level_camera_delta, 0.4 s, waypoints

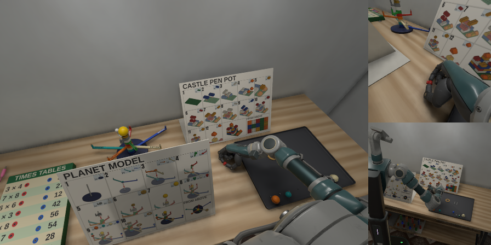R 171 708 353, -39 87 -31, -62 1 79, 3, tips 18 33 106, 18 58 108, 7 43 69, -10 41 62, -21 40 55. Base. Head -24 50. Camera 706, 0 77 64, 100 0 0

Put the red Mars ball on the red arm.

R500492501506498493498t500500499i500497499m500500500r500500500l500500500 B500500500
